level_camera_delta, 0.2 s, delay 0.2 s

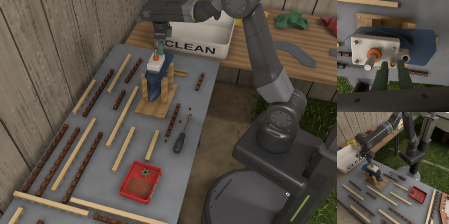R -28 842 1122, 0 100 0, 8 0 100, 16. Base. Camera 1115, 0 74 67, 100 0 0

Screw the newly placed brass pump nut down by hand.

R500500500500393500500
